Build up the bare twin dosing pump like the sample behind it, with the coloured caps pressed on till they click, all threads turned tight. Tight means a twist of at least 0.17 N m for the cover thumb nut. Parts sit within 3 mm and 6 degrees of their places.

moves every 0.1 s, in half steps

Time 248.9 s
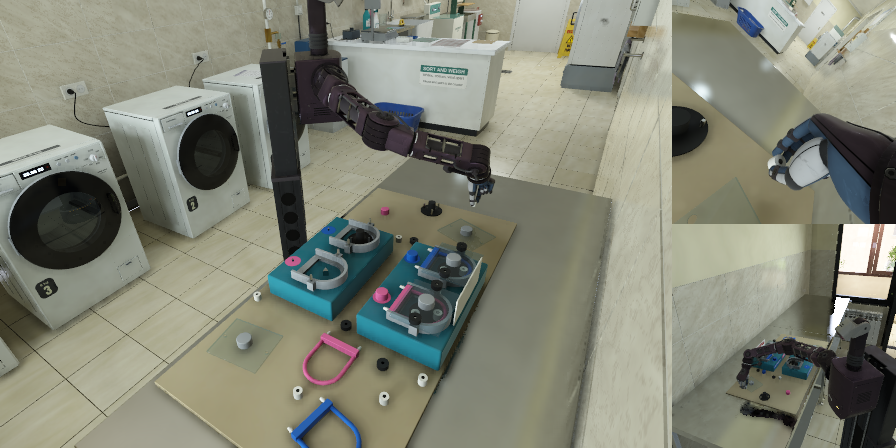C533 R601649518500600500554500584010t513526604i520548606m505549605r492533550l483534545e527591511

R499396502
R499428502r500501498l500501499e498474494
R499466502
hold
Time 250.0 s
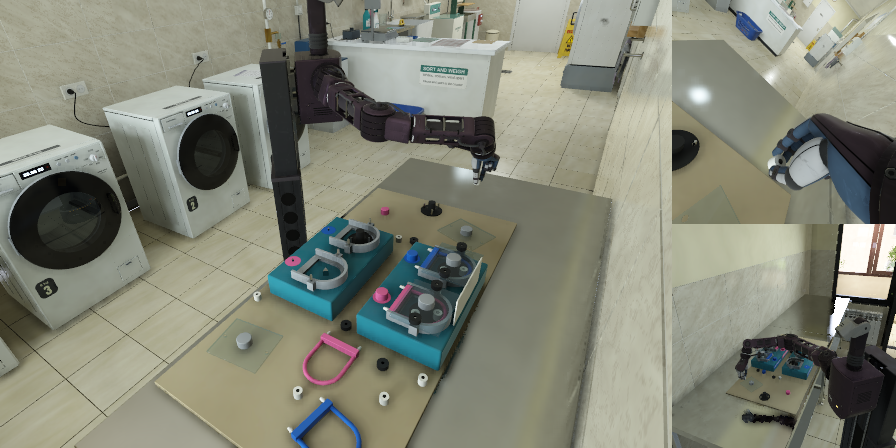C533 R601634518500600500554500584010t513526604i520548606m505549605r491535547l482535543e526586510

hold
B499499500
B496495500
B489487500
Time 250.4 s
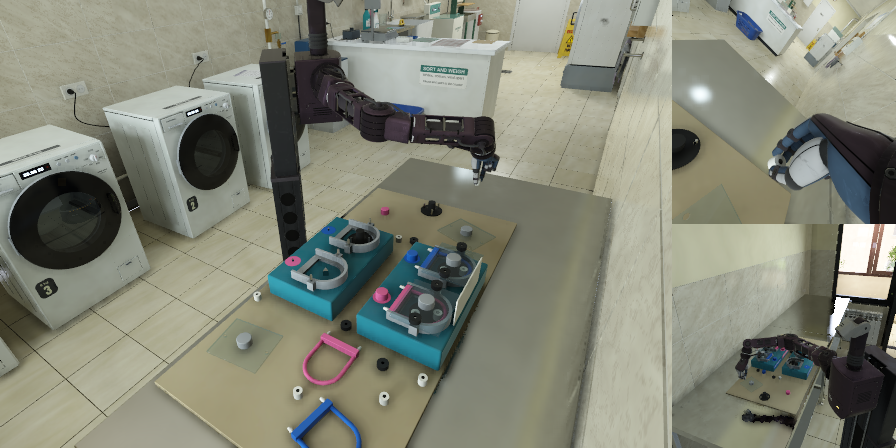C533 R600634517500600500554500584010t513526604i520548606m505549605r491535547l482535543e526586509

B480477500
B473468500
B467461500
B462456500
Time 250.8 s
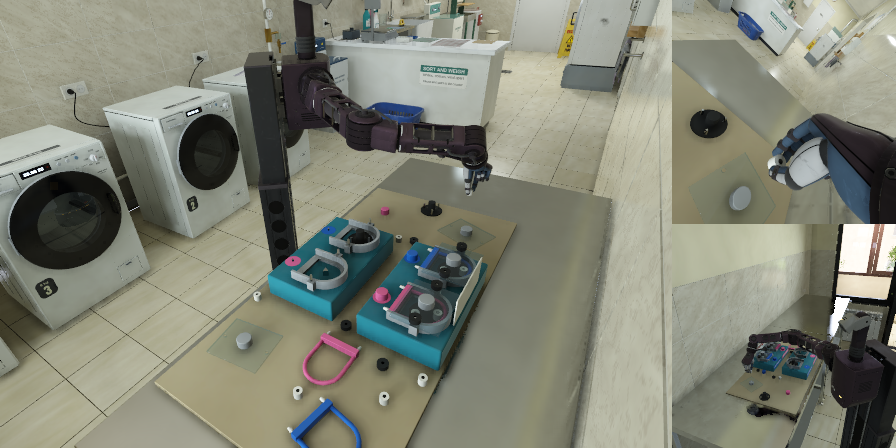C533 R589634500500600500554500584010t513526604i520548606m505549605r491535547l482535543e516585494

R499500502 B459453500
B458451500
B459451500
B461454500
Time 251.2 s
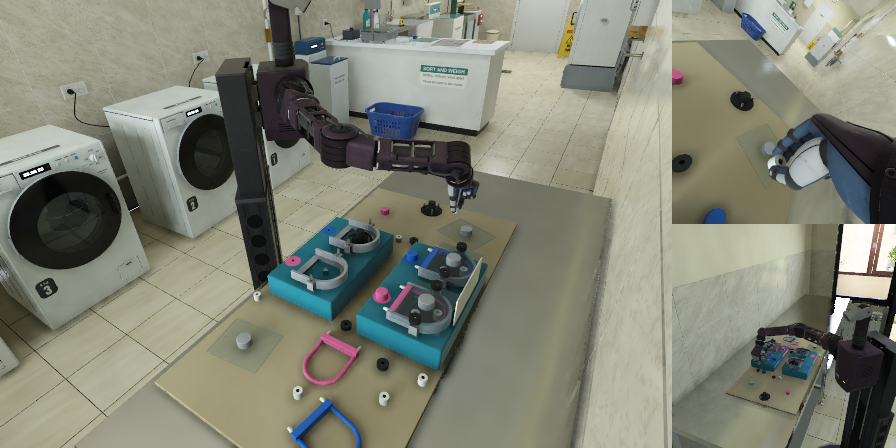C533 R574634477500600500554500584010t513526604i520548606m505549605r491535547l482535543e501586471

B465459500
B470466500
B477473500
B485482500
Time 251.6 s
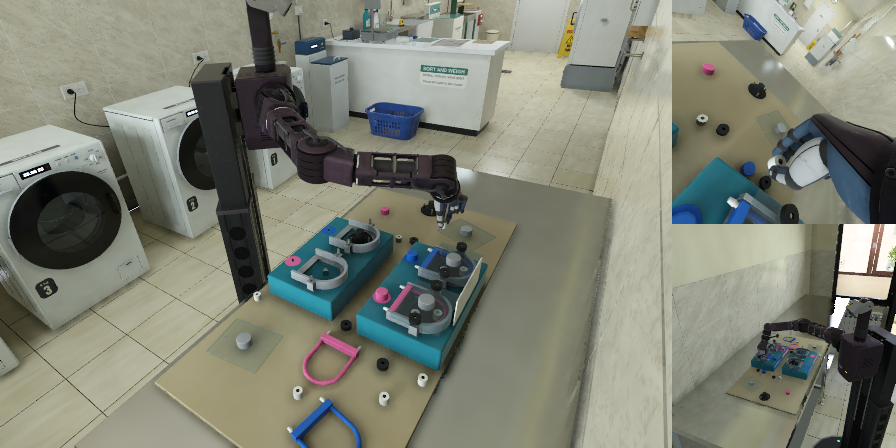C533 R564634461501600500554500584010t513526604i520548606m505549605r491535547l482535543e490585454

B492491500
hold
hold
hold
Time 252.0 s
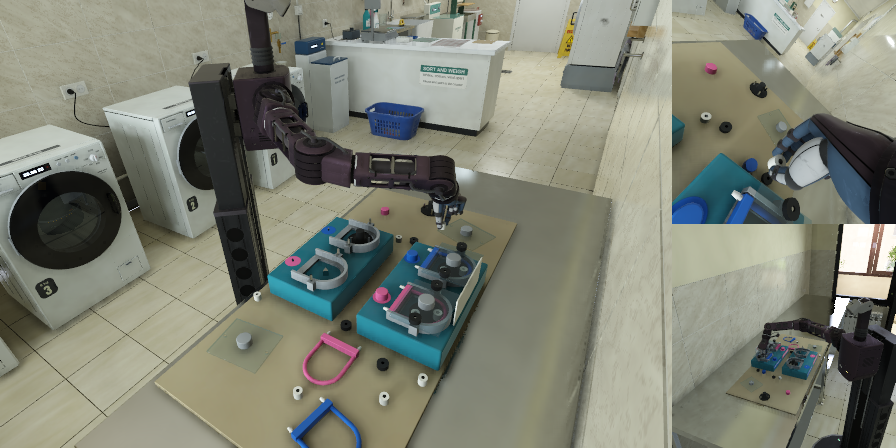C533 R563634461500600500554500584010t513526604i520548606m505549605r491535547l482535543e488585452

hold
hold
hold
hold
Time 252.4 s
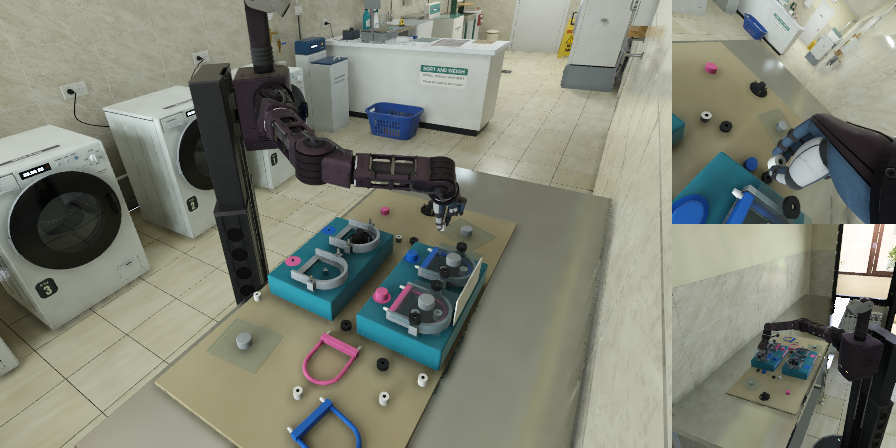C533 R563634460500600500554500584010t513526604i520548606m505549605r491535547l482535543e488586452

R471500508500496500500
R437500511500492500500t500511497i499494498m499493497r500501500
R400500515500488500500
R376500517500484500500
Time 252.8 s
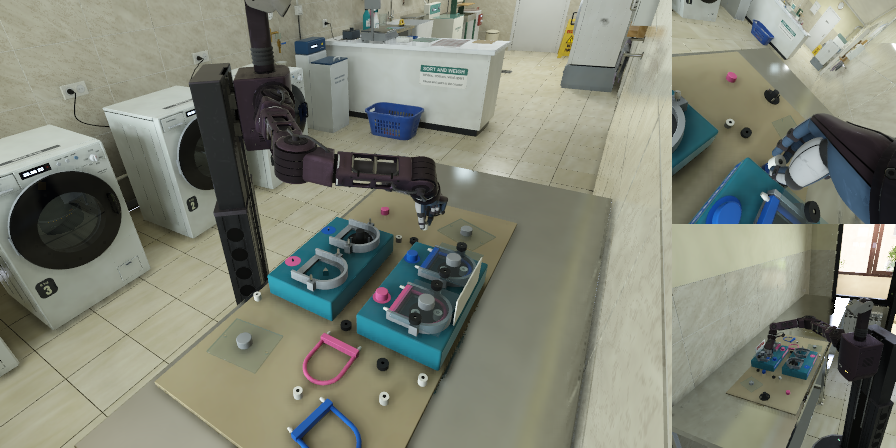C533 R550635462500600500548500588010t512526604i520548606m504549605r491536547l482535543e478582448

R366502520500482500500
R367504521501482502500
R379508520501482502500
R401512516502486501500e430470500
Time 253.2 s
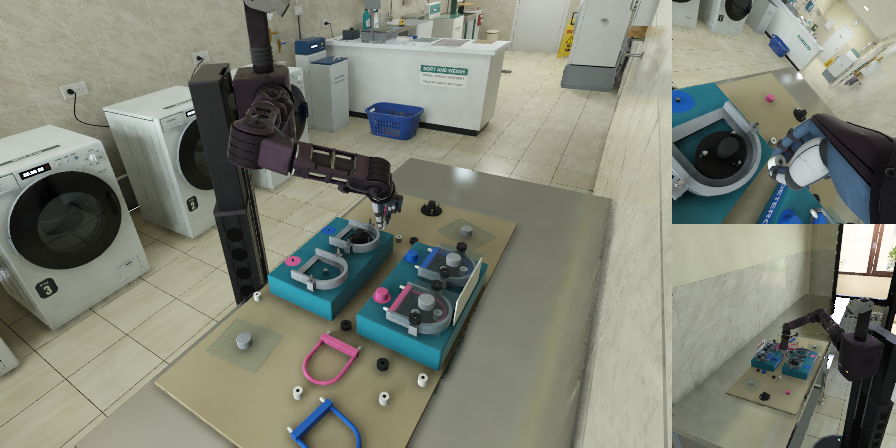C533 R524636466501600499537501593010t512526604i520548606m504549605r491536547l482535543e457572445

R435522511502490501500
R465530507501492502500
R486526504
R497518503
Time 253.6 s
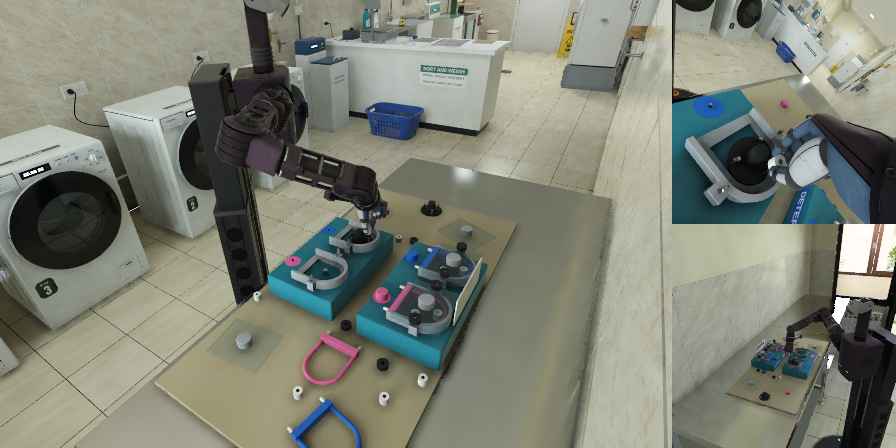C533 R517641467500600500533500594010t512526604i520548606m504549605r491536547l482535543e452570445

R501510502500500500500
hold
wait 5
R502500501
hold
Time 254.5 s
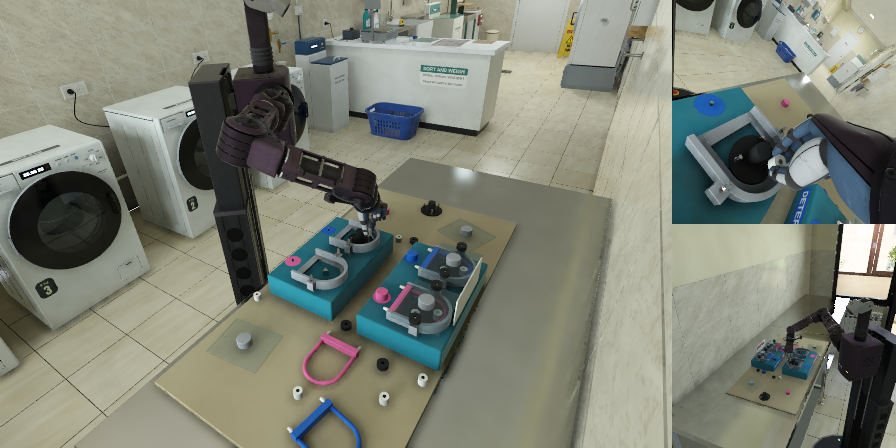C533 R518642467500600500533500594010t512526604i520548606m504549605r491536547l482535543e453571445

hold
hold
R501504504500496500500
R501508504500492500500
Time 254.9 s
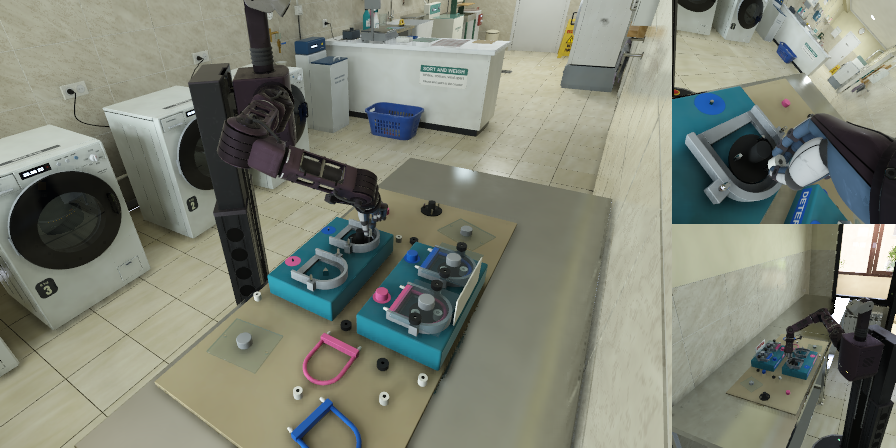C533 R518642467500600500532500595010t512526604i520548606m504549605r491536547l482535543e453571445

R501510504
R501510502
R501510502
R501510502
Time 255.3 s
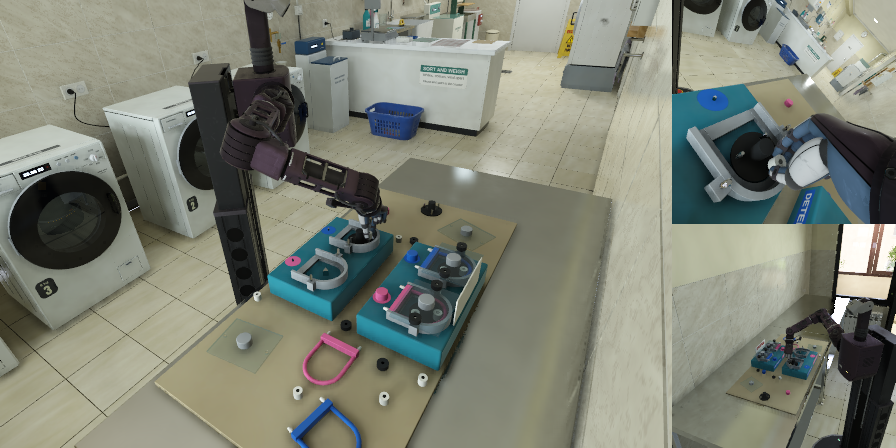C533 R518645467500600500530500595010t512526604i520548606m504548605r491536547l482535543e454572445

hold
R501502502
hold
R499500502
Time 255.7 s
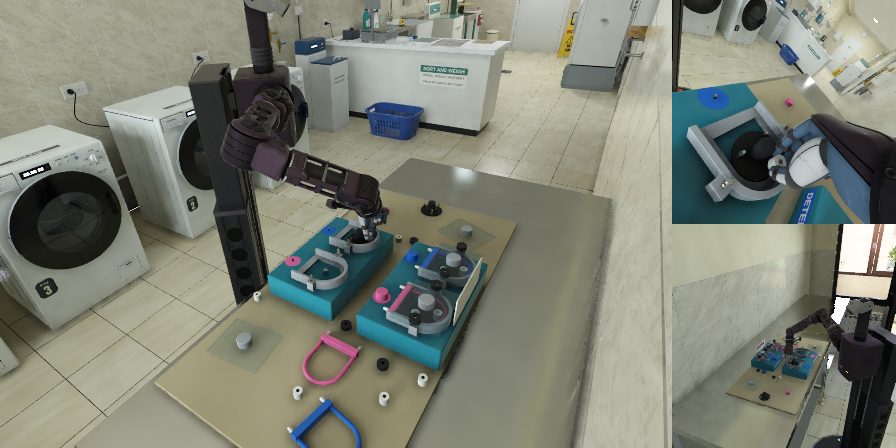C533 R518645467500600500530500595010t512526604i520548606m504548605r491536547l482535543e455572445

hold
R501502502
R501508502
R501510502t500506499i499497499m500497499
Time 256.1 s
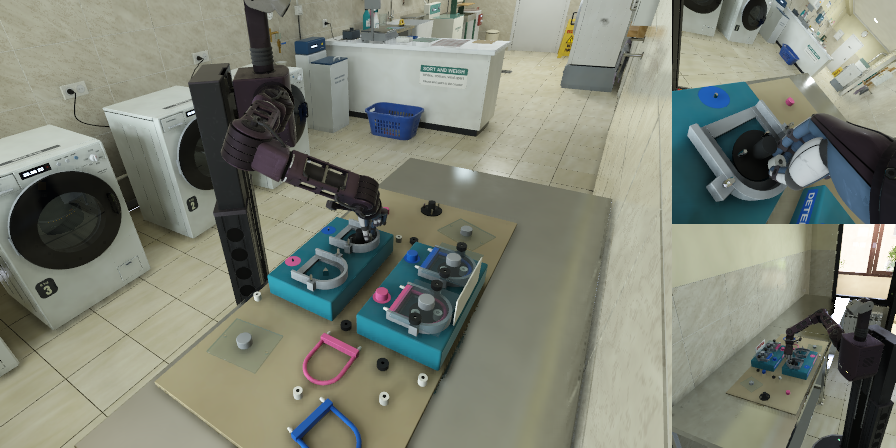C533 R518646467500600500530500595010t512526604i520548606m504548605r491536547l482535543e455572445

R501508502t500499500i500499500m500499500
R501506502t500498500i500502500m500502500
Rt500496500i500504500m500504500
Rt500496500i500509500m500507500r500500501l500500501
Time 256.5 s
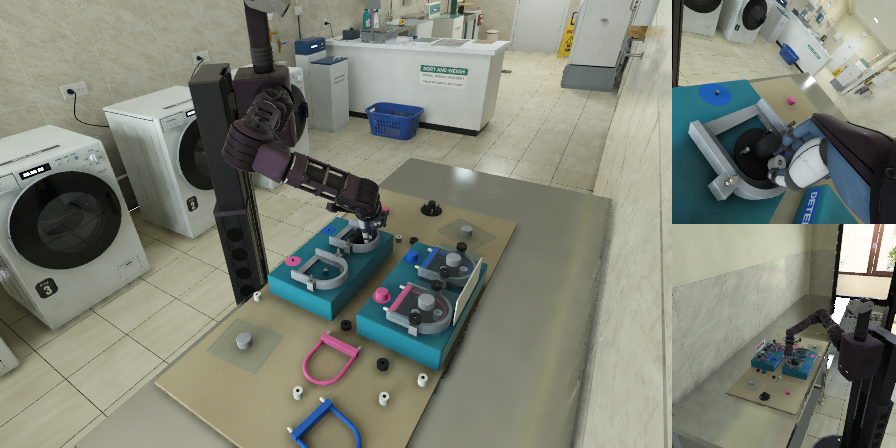C533 R518648467500600500530500595014t512523605i520550606m504550605r491536547l482535543e455573445

Ri500508500m500507500r500499504l501497503
Rt500501500i500505500m501504500r500499503l500499503
Ri500501500r500499505l500498505
Rr500500503
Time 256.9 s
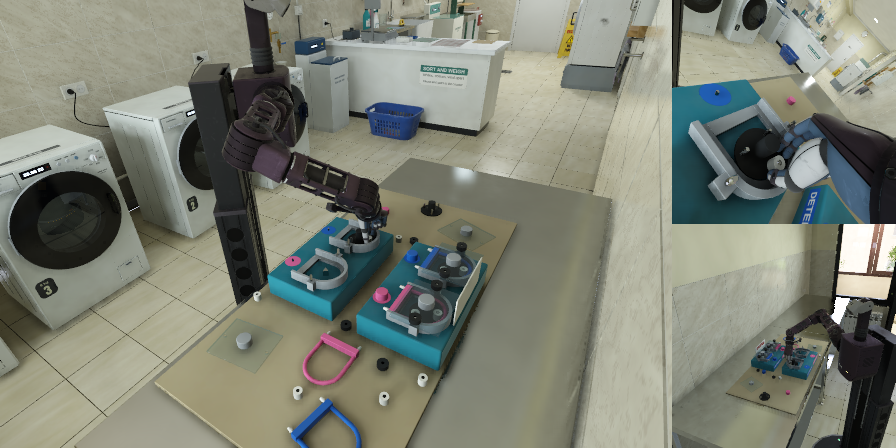C533 R518647467500600500530500595022t512522605i520557606m505556605r492534552l482533547e455573444

R501494504t500495500i500505500m500505500r500501503l501499503
R504470507t500492500i500507500m500508500r500500502
R510446516l501500501
R537450546l500500501
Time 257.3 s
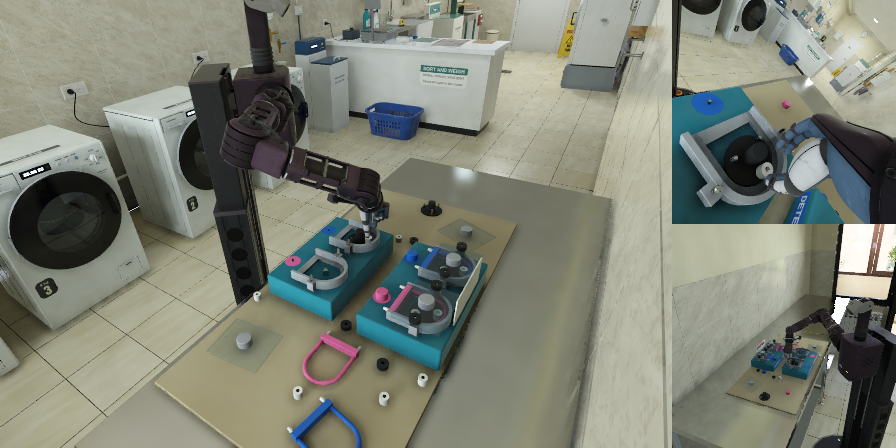C533 R520641469500600500530500595036t512515605i520563606m505564605r492535554l482533549e454572445

R567470579m500501500r500499501
R587494601
R591508608
R591516608
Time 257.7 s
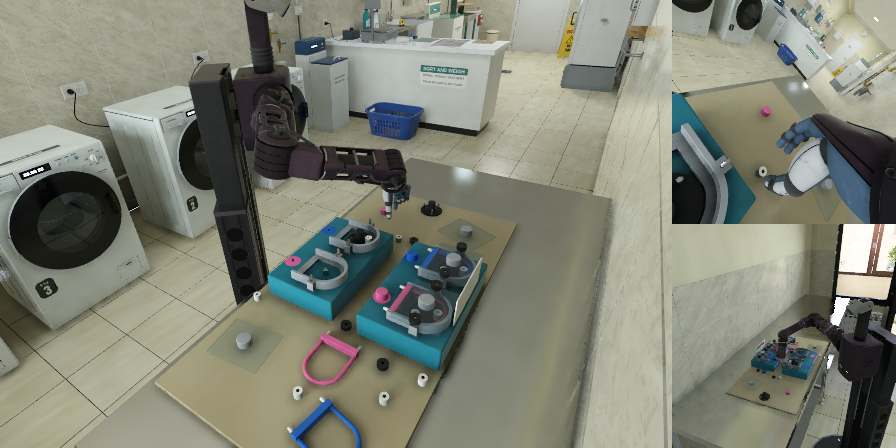C533 R537640488500600500530500595037t512514605i520564606m505564605r492534555l482533550e469579445

R589516608
R589514608
R592514610e610546555
R591516608e607536564
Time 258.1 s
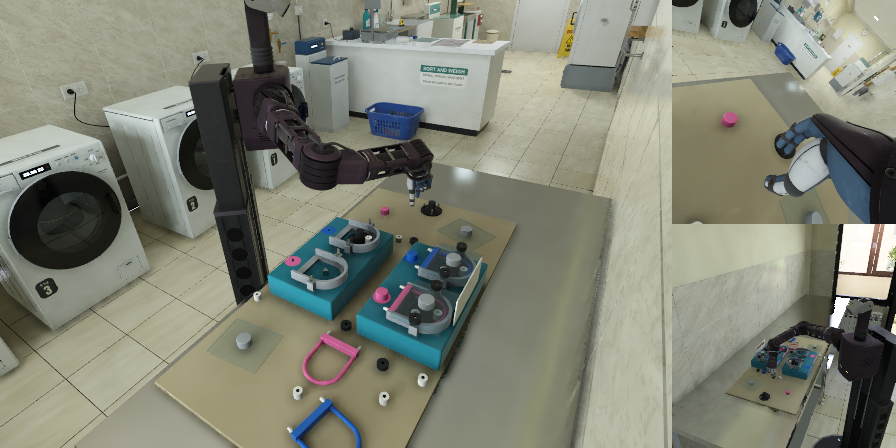C533 R553643507499600500530500595037t512514605i520564606m505564605r492534555l482533550e491590454

R588516605e600528572
R577516593
R565518578
R541526551
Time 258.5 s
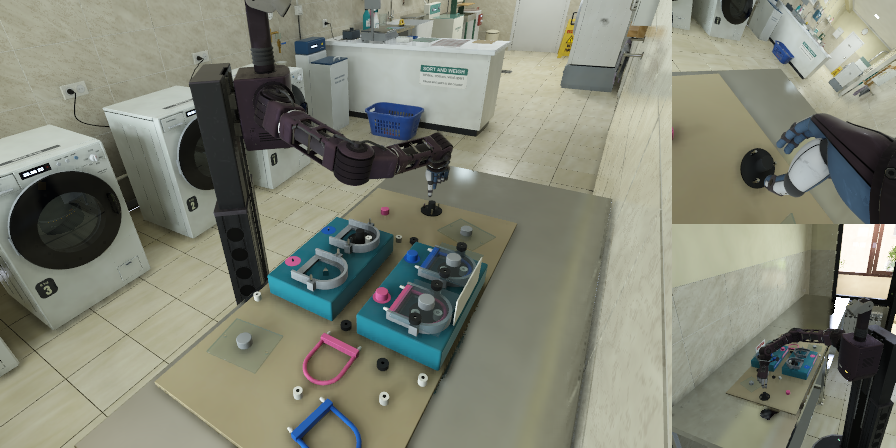C533 R570647527499600500530500595037t512514605i520564606m505564605r492534555l482533550e509595468

R519534526
R506530509
R501520502
hold
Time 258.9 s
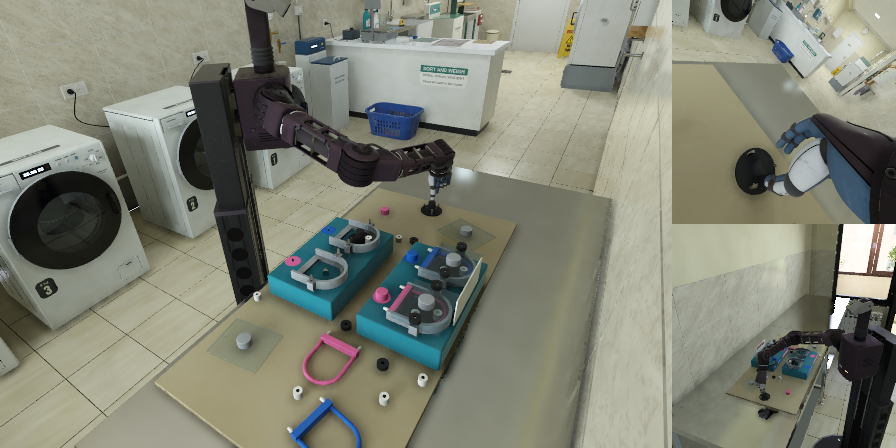C533 R572652529500600500530500595037t512514605i520564606m505564605r492534555l482533550e512598472

hold
R498500501
R498500501
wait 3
R496498501
hold
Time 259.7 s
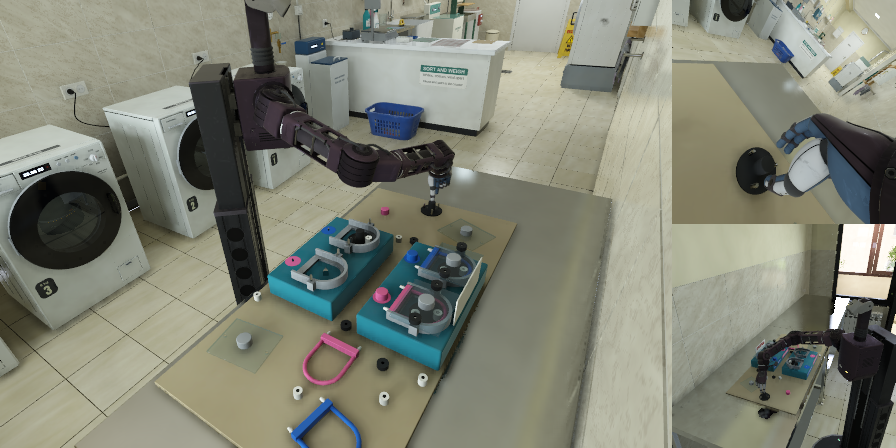C533 R572652529500600500530500595037t512514605i520564606m505564605r492534555l482533550e512599472

hold
hold
R495524505
R494544508t500506500i500494500m500495500
R495542505
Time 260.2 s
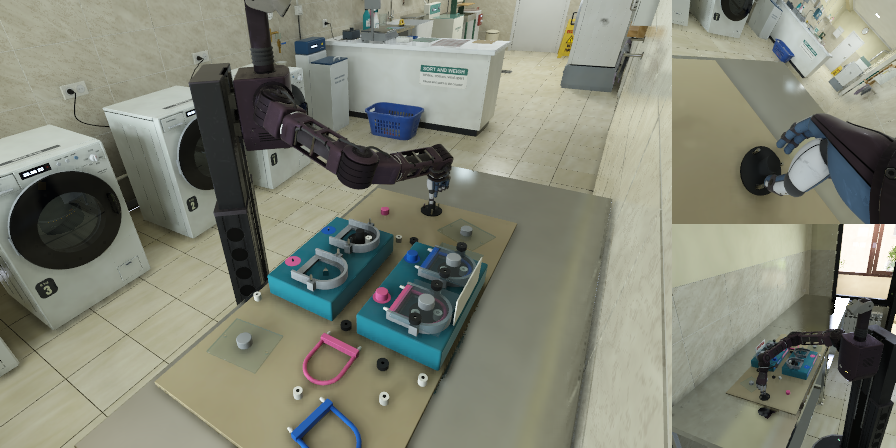C533 R572657529500600500530500595035t512515605i520563606m505563605r492534555l482533550e512601473

R499524502t500506500i500493500m500495500
R498510501500500500500t500505500i500493500m500495500
Rt500505500i500493500m500495500
Rt500505500i500493500m500495500
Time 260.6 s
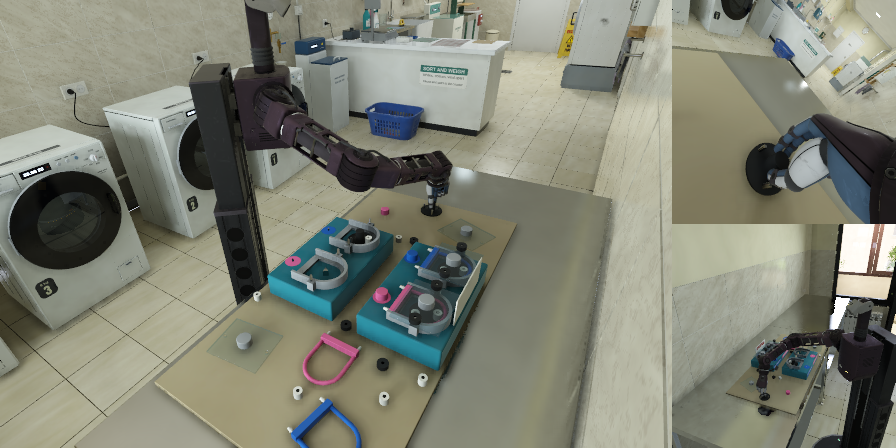C533 R572660529500600500530500595020t512523605i520554606m505556605r492534555l482533550e512602473

Rt500505500m500495500
Rt500500499i499498499m500497500
Rt501507498i499495498m500498499
Rt502513496i498492497m500496497r500500498l501501498
